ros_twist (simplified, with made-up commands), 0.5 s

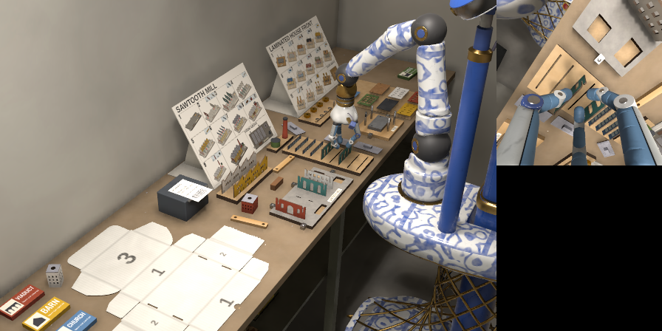R 376 -72 75, 0 1 -100, 98 20 0, 27, tips 0 -21 147, 18 11 146, -18 11 146. Base. Camera -367 1712 1180, 45 -72 -53, -85 -53 -1

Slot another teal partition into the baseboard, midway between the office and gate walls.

twist: {linear: {x: -0.002, y: -0.051, z: -0.008}, angular: {x: 0.01, y: 0.00, z: -0.34}}
gripper: {position: 0.027}
thumb: {thumb_x: 0.000, thumb_y: 0.000, thumb_z: 0.000}
index: {index_x: 0.000, index_y: 0.000, index_z: 0.000}
middle: {middle_x: 0.000, middle_y: 0.000, middle_z: 0.000}
cmd_vel: {linear: {x: 0.000, y: 0.000}, angular: {z: 0.000}}
